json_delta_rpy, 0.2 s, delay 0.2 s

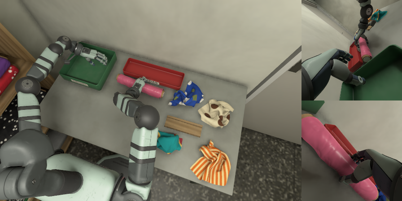R 608 -12 30, 37 -3 -93, 93 -7 37, 61, tips 13 4 105, 18 77 106, 3 77 105, -10 75 102. L 623 241 116, 7 -34 -94, -17 92 -34, 70, tips 12 2 104, 18 -81 106, 3 -81 105, -11 -81 102. Base. Camera 149 -250 957, 39 15 -91, 34 -94 -1

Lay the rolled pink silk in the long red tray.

{"right": {"grip": 0.68, "thumb": {"thumb_x": 0.1, "thumb_y": 0.4, "thumb_z": -0.1}, "index": {"index_x": 0.0, "index_y": 1.8, "index_z": 0.0}, "middle": {"middle_x": 0.0, "middle_y": -1.1, "middle_z": 0.0}, "ring": {"ring_x": 0.0, "ring_y": -2.3, "ring_z": 0.0}}, "left": {"grip": 0.86}}
